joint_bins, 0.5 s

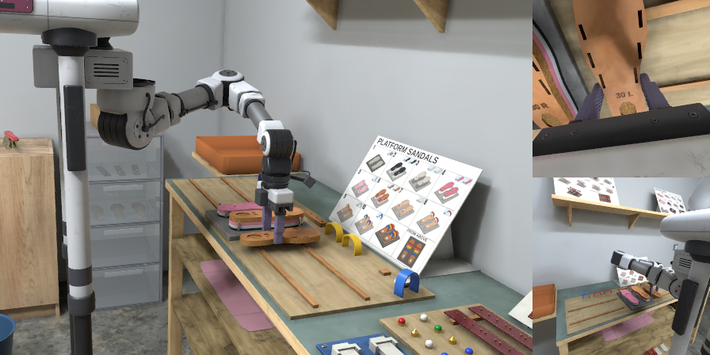R joints -36 103 99 131 86 75 -96, 559 -173 45, 0 0 -100, 4 -100 0, 57. Torso joints 654. Base. Camera 50 -1341 508, 37 90 -25, 93 -37 6

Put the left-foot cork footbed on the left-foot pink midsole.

79 137 102 141 107 139 162 108 127 128 128 128
